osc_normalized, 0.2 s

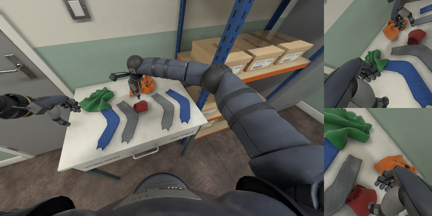R 588 102 904, -21 -11 -97, 86 44 -24, 40, tips 15 19 124, 21 74 125, 4 74 125, -13 75 122, -28 77 109. L 400 336 992, 0 0 -100, -99 15 0, 50, tips 15 -14 125, 21 -79 126, 3 -79 125, -13 -80 122, -28 -82 109. Base. Head -5 52. Camera 125 -7 1358, 61 -5 -79, -9 -100 0

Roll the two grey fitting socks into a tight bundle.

[-0.018, -0.009, 0.018, 0.006, -0.036, 0.000, 0.16, 0.000, 0.000, 0.000, 0.000, 0.000, 0.000, 0.000, 0.000, 0.000, 0.000, 0.000, 0.000, 0.000, 0.000, 0.000, 0.000, 0.000, 0.000, 0.000, 0.000, 0.000, -0.04, 0.000, 0.000, 0.000, 0.000, 0.000, 0.000, 0.000, 0.000, 0.000, 0.000, 0.000, 0.000, 0.000, 0.000, 0.000, 0.000, 0.000, 0.000, 0.000, 0.000]
